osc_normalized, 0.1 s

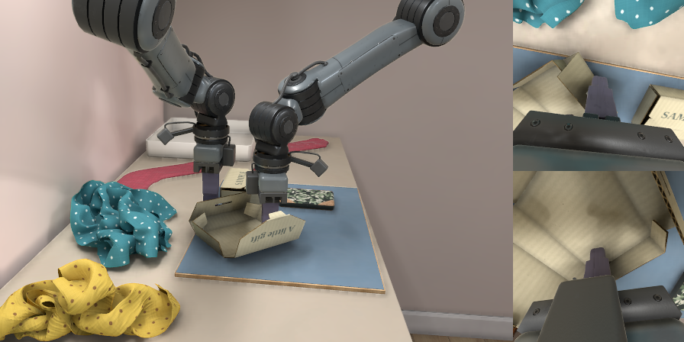R 196 -44 22, 0 0 -100, 77 -64 -1, 0. L 316 2 57, 1 0 -100, 65 -76 1, 0. Base. Camera -377 559 422, 67 -66 -32, -69 -72 3

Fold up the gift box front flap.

[0.000, 0.000, 0.000, 0.000, 0.000, 0.000, 1.00, -0.010, 0.000, -0.004, 0.000, 0.000, 0.000, 0.98, 0.000, 0.000, 0.000]
